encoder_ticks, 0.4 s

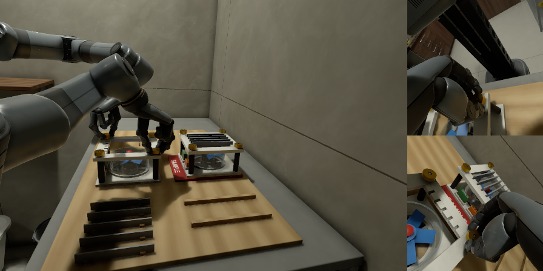R joints 60 39 -66 115 37 -76 63, 540 46 933, 1 -1 -100, 91 40 0, 15, tips 16 30 123, 25 60 123, 6 62 124, -14 43 57. L joints 59 74 -57 119 125 -92 -95, 398 183 933, -1 -1 -100, 89 45 -1, 14, tips 16 -31 123, 25 -63 125, 6 -60 124, -14 -43 57. Torso joints 629. Base. Camera 500 -567 1171, 26 92 -31, 97 -25 7
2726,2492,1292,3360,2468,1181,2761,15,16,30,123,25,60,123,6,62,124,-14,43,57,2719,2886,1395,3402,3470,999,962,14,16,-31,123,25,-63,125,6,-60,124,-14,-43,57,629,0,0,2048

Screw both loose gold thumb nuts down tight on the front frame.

2728,2494,1294,3356,2478,1181,2752,19,16,28,123,25,63,123,6,65,124,-13,43,57,2719,2891,1396,3413,3467,1006,973,19,15,-28,122,25,-66,125,6,-63,124,-13,-43,57,629,0,0,2048
